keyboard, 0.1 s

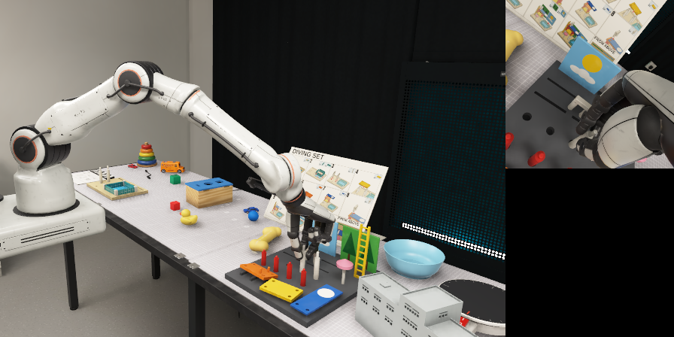R 154 511 1058, 0 100 0, 73 0 69, 4, tips 22 55 176, 34 78 178, 9 81 178, -14 57 90, -30 56 80. Base. Camera 587, 1 25 97, 100 -3 0

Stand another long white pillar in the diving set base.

> r6 x4 ring 0 0 -1
